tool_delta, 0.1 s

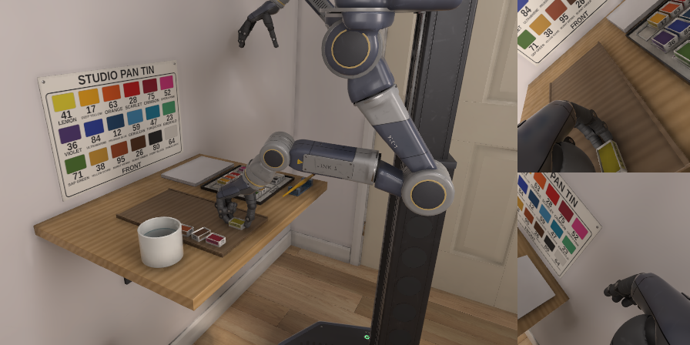R 0 86 1371, 0 100 0, -98 0 18, 96, tips 15 -12 123, 21 106 124, 4 106 125, -13 107 122, -28 104 102. L -53 468 850, -2 100 1, 85 2 -52, 38, tips 15 -20 124, 24 -73 126, 6 -73 125, -10 -41 66, -22 -40 59. Base. Camera 495, 0 37 93, 100 0 0

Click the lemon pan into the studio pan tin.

R500500500 L500500500500500500497t500498500i500503500m500503500r500500500l500500500 B500500500
